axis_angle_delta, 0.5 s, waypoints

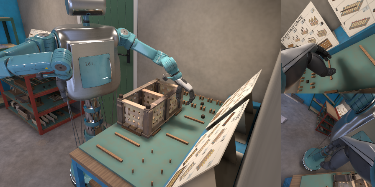R 332 -258 279, 0 0 -100, -97 25 0, 38, tips 15 20 124, 24 73 125, 6 73 126. L 563 318 177, 0 -2 -100, -85 -52 1, 37, tips 15 -21 124, 24 -73 126, 7 -73 125. Base. Camera 1136 -449 655, -71 56 -43, 61 79 2

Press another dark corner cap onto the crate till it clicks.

right position: 0.0 0.0 0.0; gripper: 3.8; thumb: 0.0 -0.1 0.0; index: 0.0 0.0 0.0; middle: 0.0 0.0 0.0
left position: 3.3 17.8 -10.3; rotation: 0.07 0.01 1.00 13.4; gripper: 3.8; thumb: 0.0 0.0 0.0; index: 0.0 0.0 0.0; middle: 0.0 0.0 0.0
base: 0.0 0.0 0.0
